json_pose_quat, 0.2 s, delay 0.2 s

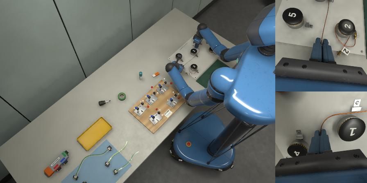R 537 -392 18, 0 0 -100, -14 99 0, 5. L 492 -127 39, 0 -73 -68, -100 0 0, 7. Base. Camera -32 870 1608, 35 -33 -88, -72 -70 -3
{"right": {"position": [0.537, -0.392, 0.018], "rotation": [0.001, 0.070, -0.998, 0.002], "gripper": 0.005}, "left": {"position": [0.492, -0.127, 0.039], "rotation": [0.282, 0.648, -0.649, 0.281], "gripper": 0.007}, "base": [0.000, 0.000, 0.000]}

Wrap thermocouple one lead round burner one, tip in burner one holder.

{"right": {"position": [0.550, -0.387, 0.018], "rotation": [0.001, 0.299, -0.954, 0.002], "gripper": 0.001}, "left": {"position": [0.493, -0.142, 0.028], "rotation": [0.282, 0.648, -0.649, 0.282], "gripper": 0.000}}
